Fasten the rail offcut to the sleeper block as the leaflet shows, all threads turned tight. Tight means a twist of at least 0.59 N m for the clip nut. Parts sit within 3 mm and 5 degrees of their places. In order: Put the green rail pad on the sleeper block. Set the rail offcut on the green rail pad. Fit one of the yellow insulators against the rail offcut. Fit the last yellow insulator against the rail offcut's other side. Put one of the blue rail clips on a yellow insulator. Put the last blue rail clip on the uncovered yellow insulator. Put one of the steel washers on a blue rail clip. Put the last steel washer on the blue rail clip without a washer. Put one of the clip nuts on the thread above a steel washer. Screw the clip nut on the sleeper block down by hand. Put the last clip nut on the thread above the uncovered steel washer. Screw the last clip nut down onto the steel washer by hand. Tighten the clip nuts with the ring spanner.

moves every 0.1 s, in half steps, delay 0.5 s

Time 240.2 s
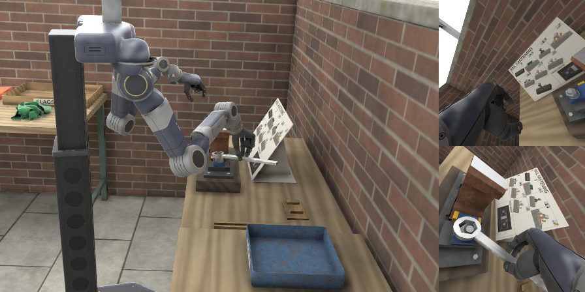C521 R529665664514599491553500585014t515531625i524561625m505561625r490543556l478542551e479637578 L480630753527591531408534479027t515482624i515425625m506456574r490460566l479461560e403645695

R501512496508500510500
R496500499500500500500
R493488503493500488500
R494494501496500492500
R497506498502500501500
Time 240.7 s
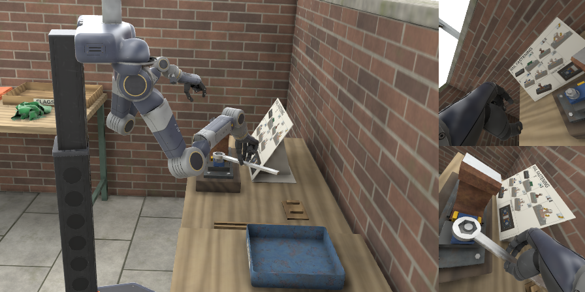C521 R531671663502600499553500585014t515531624i524561625m506561625r490543556l478542551e478638576 L480630753527591531408534479027t515482624i515425625m506456574r490460566l479461560e403645695

hold
R499498497502500501500
R499496497
hold
R498494496498500499500
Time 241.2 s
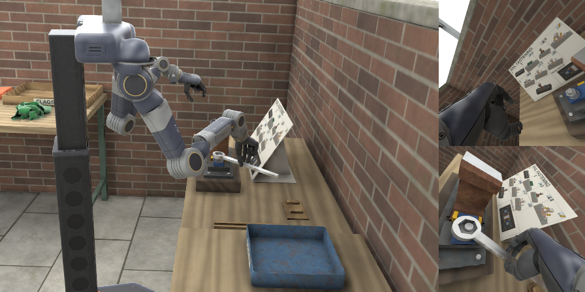C521 R530671664503600498553499585014t514531624i524561625m506561626r490543556l478542551e478638576 L480630753527591531408534479027t515482624i515425625m506456574r490460566l479461560e403645695

R496484499494502491500
R494474501491504482500
R493468503490504476500
R492466502490504476500
R491462503488502478500e512492508
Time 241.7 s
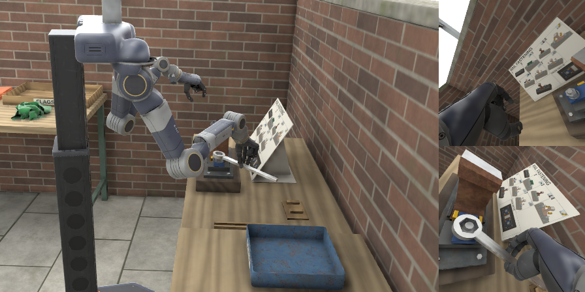C521 R530673664502600500553499584014t514531624i524561625m506561626r490543556l478542551e477638576 L480630753527591531408534479027t515482624i515425625m506456574r490460566l479461560e403645695

R489460505488500482500t503521493m500490496e518488510
R491464503490500486500e515490513
R492472502494500491500e510492509
R496484499496500495500
hold
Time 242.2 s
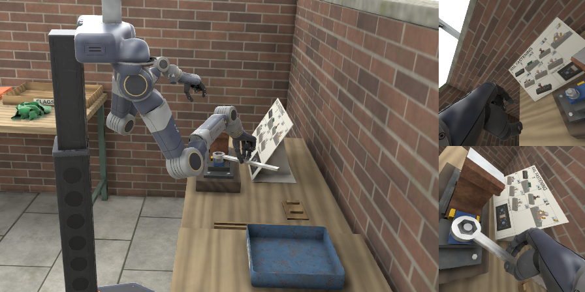C521 R530666664519598491556497583014t514531624i524561625m506561626r490543556l478542551e478638578 L480630753527591531408534479027t515482624i515425625m506456574r490460566l479461560e403645695

hold
hold
hold
R493500488507512504500
R489508481510522509500
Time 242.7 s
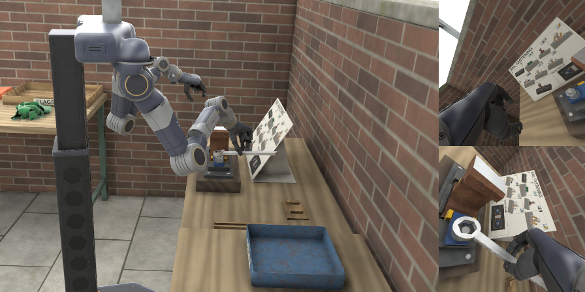C521 R529660665528595484556497583014t515531624i524561625m506561626r490543556l478542551e480636580 L480630753527591531408534479027t515482624i515425625m506456574r490460566l479461560e403645694

R490512483507516507500
R494512494503506502500
R497512498
R499512497
R503506495
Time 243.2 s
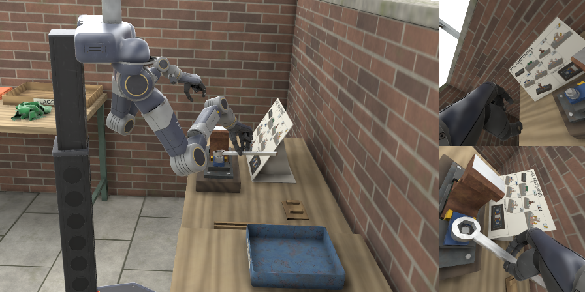C521 R528660664526595485559497581014t515531624i524561625m506561626r490543556l478542551e479637579 L480630753527591531408534479027t515482624i515425625m506456574r490460566l479461560e403645694

R506502492
R504506491506500506500
R504512491511500512500
R506516492512500515500
R506518492513500513500t500521493m499490495
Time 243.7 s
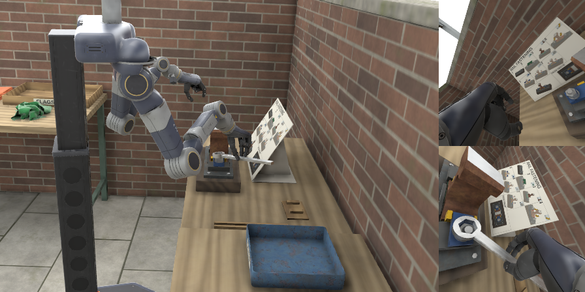C521 R527665662522597486565496576014t515531625i524561625m506561626r490543556l478542551e475639578 L480630753527591531408534479027t515482624i515425625m506456574r490460566l479461560e403645694

R503516492512502511500
R498512496509500508500
R494500501500500500500
R493488503492500490500
R494494501494500494500
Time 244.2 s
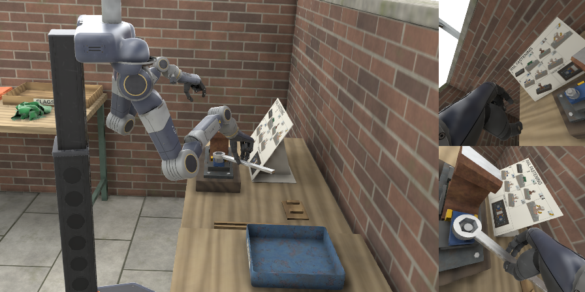C521 R528669661514599492565497576014t516531625i524561625m506561626r490543556l478542551e474640576 L480630753527591531408534479027t515482624i515425625m506456574r490460566l479461560e403645694

R497506498502500501500
R499506497
hold
R498496499500500500500
hold
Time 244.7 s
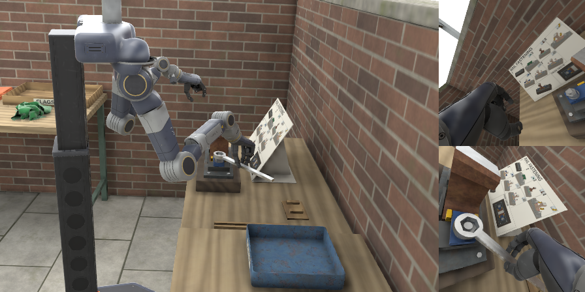C521 R528671661512599496565496576014t515531625i524561625m505561626r490543556l478542551e472641575 L480630753527591531408534479027t515482624i515425625m506456574r490460566l479461560e403645694

R497494498
R496482499493498493500
R494472501488498485500
R493468503485500483500
R493468503485500483500
R492464504485500483500
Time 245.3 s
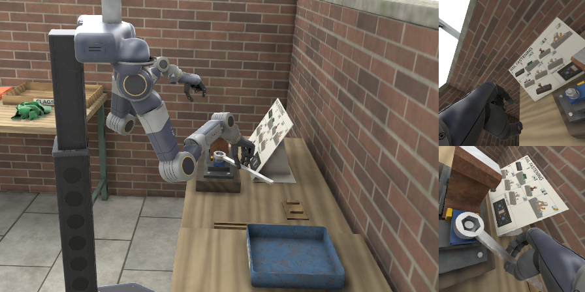C521 R528673661511599496565496576014t514531625i524561625m505561626r490543556l478542551e472641575 L480630753527591531408534479027t515482624i515425625m506456574r490460566l479461560e403645694

R489460505487500484500
R491464503489500488500
R493472500492500490500
R496484499
R498492499
